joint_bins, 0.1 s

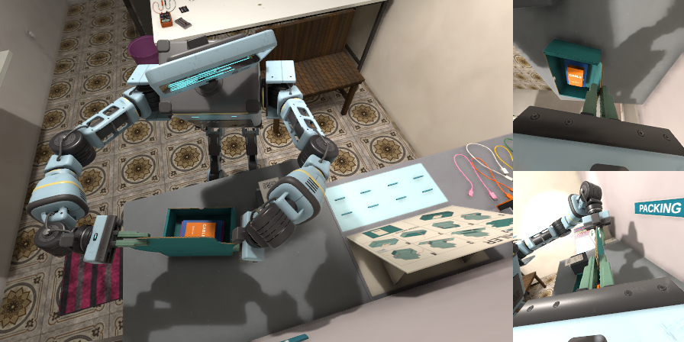R joints 132 36 -95 60 -2 68 99, 647 -118 257, -3 99 -11, 100 3 -2, 7. L joints 129 21 -68 57 -77 97 -49, 643 115 186, 0 -45 -89, 100 0 0, 8. Torso joints 322. Base. Camera 788 196 862, -49 -4 -87, -2 100 -4

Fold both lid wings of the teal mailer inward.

128 128 128 128 128 128 128 3 128 128 128 128 128 128 128 5 128 128 128 128
